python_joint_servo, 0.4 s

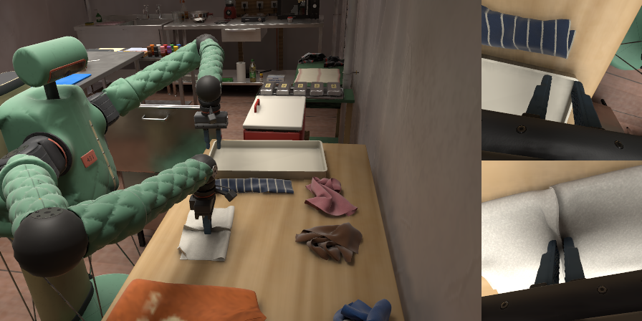R joints 109 55 -113 131 93 -77 73, 576 -205 14, 0 0 -100, 2 -100 0, 8. L joints 115 42 -100 128 -72 84 -7, 560 84 162, 0 0 -100, -100 0 0, 28. Torso joints 506. Base. Camera 799 -1165 746, -10 88 -46, 99 9 -4
right.servo_j([1.899, 0.953, -1.967, 2.289, 1.625, -1.350, 1.274])
right.gripper.move(0.008)
left.servo_j([2.007, 0.731, -1.741, 2.235, -1.249, 1.472, -0.113])
left.gripper.move(0.028)
torso.move(0.506)
base.move(0.000, 0.000, 0.000)

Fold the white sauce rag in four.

right.servo_j([1.903, 0.954, -1.960, 2.289, 1.635, -1.356, 1.271])
right.gripper.move(0.006)
